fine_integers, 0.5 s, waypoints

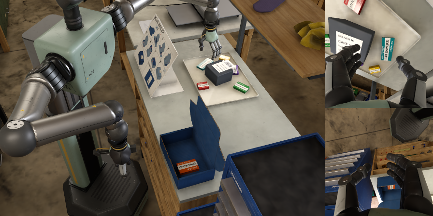R 398 -293 181, 0 1 -100, -58 82 1, 37, tips 0 -28 145, 23 26 146, 0 26 147, -23 27 147. L 431 625 132, 4 -2 -100, -93 36 -5, 86, tips 0 53 145, 23 -51 147, 0 -51 147, -23 -51 147. Base. Camera 831 -856 1225, -30 63 -72, 91 42 -1
39771,-29264,18106,9482,-29934,-115,3678,0,-2802,14508,2303,2641,14643,0,2646,14662,-2303,2710,14677,43098,62455,13245,-17580,25753,-620,8622,0,5258,14534,2303,-5116,14679,0,-5134,14702,-2303,-5113,14675,0,0,0

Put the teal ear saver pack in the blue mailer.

39779,-29229,18111,9481,-29934,-109,3666,0,-2817,14502,2303,2659,14642,0,2664,14668,-2303,2747,14722,40987,66956,10435,-18150,25353,-618,8680,0,5295,14529,2303,-5151,14677,0,-5169,14700,-2303,-5159,14672,9,3,-2
